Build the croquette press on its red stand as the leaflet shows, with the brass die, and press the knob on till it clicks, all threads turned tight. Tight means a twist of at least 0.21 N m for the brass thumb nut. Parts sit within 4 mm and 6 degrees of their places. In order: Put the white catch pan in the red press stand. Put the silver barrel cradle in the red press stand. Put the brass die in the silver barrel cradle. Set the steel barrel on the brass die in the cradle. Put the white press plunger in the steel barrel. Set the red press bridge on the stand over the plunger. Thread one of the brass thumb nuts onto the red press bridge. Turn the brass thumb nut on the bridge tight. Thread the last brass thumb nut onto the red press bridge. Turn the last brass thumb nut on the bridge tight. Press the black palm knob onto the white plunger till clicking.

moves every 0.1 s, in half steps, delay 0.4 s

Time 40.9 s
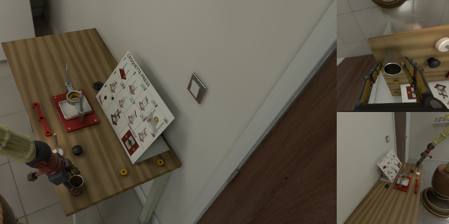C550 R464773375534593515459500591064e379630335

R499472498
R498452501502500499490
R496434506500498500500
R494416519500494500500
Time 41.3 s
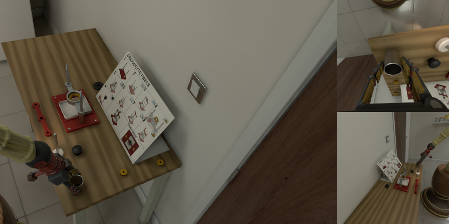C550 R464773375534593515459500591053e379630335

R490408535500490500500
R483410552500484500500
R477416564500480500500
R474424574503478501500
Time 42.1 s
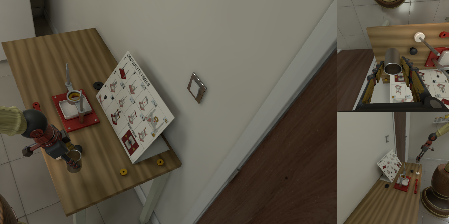C550 R460745387533593518448501586052e363627326

R463460592503474501500
R464464594503476501500
R463468597502476499500
R465474598501476502500
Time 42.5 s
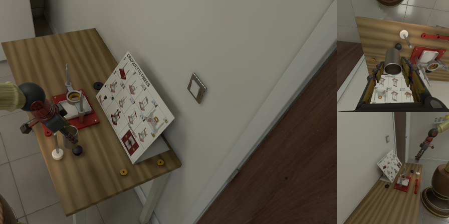C550 R454733406529593524435501576052e364625324

R466480600503478501500
R470488601503480501500
R473492602502480499500
R480500604503482501500
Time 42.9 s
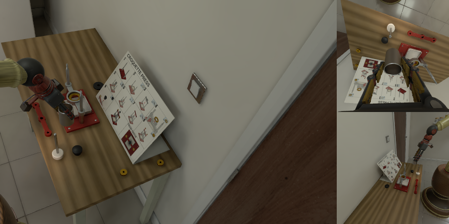C550 R446727426524593528423501563052e370624328

R488510603503486501500
R500526595502490499500
R509536585502492499500
R516544566
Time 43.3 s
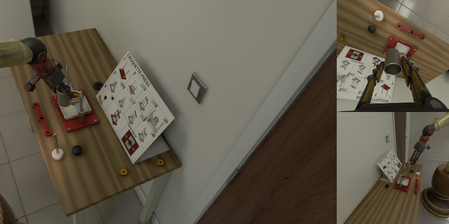C550 R441725448520593531414501552052e377624339

R518546547
R515542527
R510536511
R505526503
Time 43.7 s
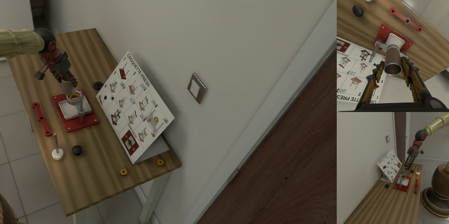C550 R441732467517593532411500546052e385627356

R502516499502500499500
R500504500
hold
hold
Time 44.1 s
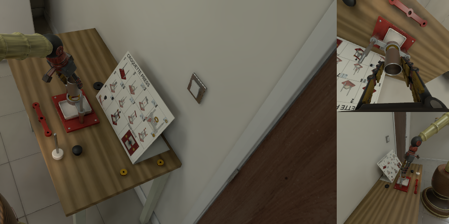C550 R444741473517593533411500546052e390631365

hold
hold
hold
R501494496
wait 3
R499502498
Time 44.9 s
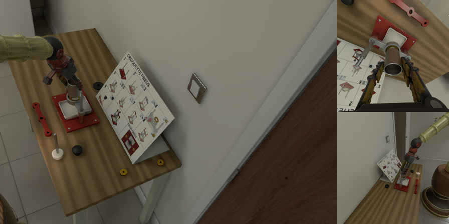C550 R444743473517593533411500546052e390631366

R501510497
R501516497
R501518497500500500500
R499516496
R499514496
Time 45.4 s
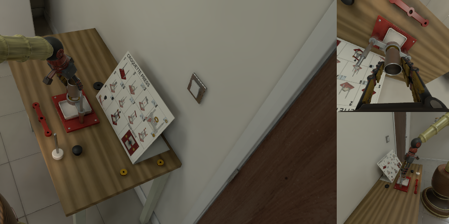C550 R445743473517593533411500546052e390631366

R499510496
R499508498
R501502497
hold
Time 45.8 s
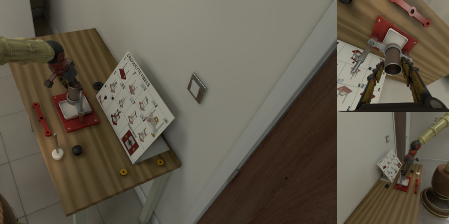C550 R445748473517593533411500546052e391633368

hold
R499500496498500501515
hold
hold
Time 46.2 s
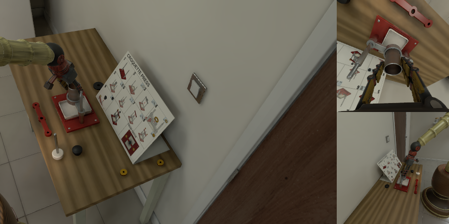C550 R445750473517593533411500546052e392633369

hold
hold
hold
hold
hold
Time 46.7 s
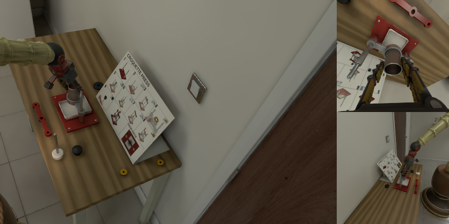C550 R445750473517593533411500546052e392633369

R499490496
R498480494
R496462489
R494444481
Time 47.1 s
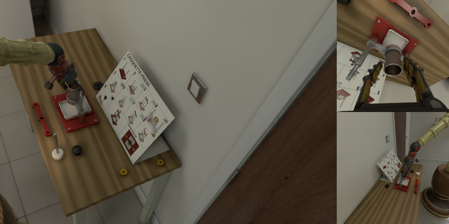C550 R445750473517593532411500546067e392633369

R490436463
R484436438502502499500
R481446416500504500468
R480458401500506500500
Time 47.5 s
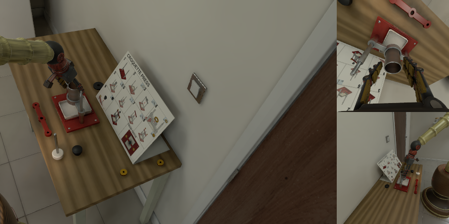C550 R444746472517593532411500546067e391632367

R482472396500508500500
R488480394500510500500
R494486392498512501500
R496494392498512501500
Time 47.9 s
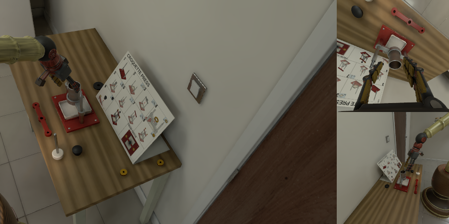C550 R441734461518593533412500547067e384627353

R496504392498514501500
R497516396498514501500
R496526406498514501500
R498532423498512501500
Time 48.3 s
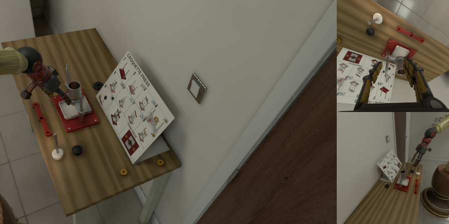C550 R438730439520592533415500552067e374624334

R499536441496510501500
R501536460
R503532476498504501500
R503520489
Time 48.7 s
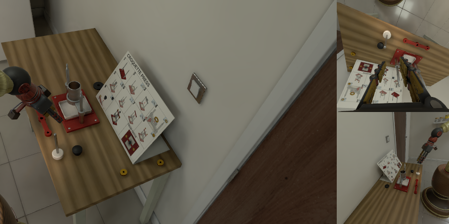C550 R437732420522592531419499559044e364626321

R501510496
R499502498
hold
hold
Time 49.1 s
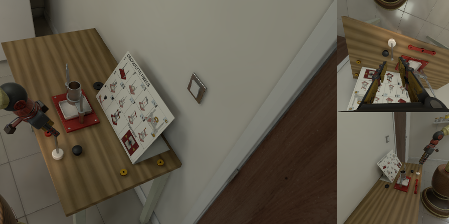C550 R437741409524593529423499564035e362627319

R501504497
R502514499
R505530503
R506538504
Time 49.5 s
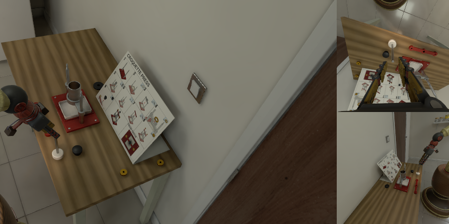C550 R437742409524593529424500564035e362627320

R506540504
R503538503
R503530503501502497500
R503524501501502497471
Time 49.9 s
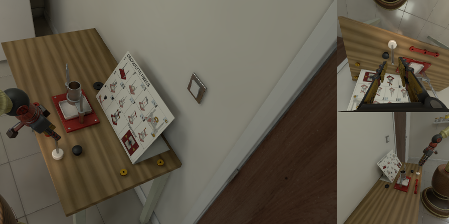C550 R438747410524593528424500564035e364627322

R502516499500500500500
R502510499
hold
hold
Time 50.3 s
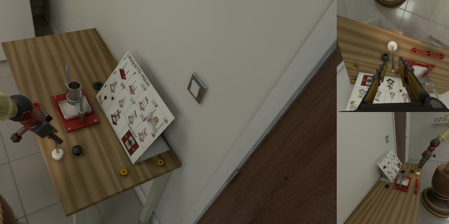C550 R439755411525593528424500565035e369627327

hold
hold
hold
R501486497
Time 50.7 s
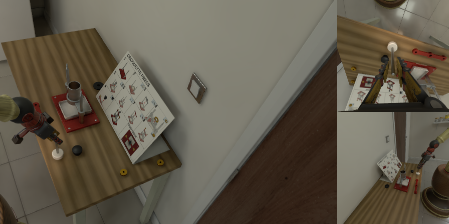C550 R439758411524593528424500565019e371627330

R499472498
R500450506502498499500
R502434518502496499500
R504422539500494500500
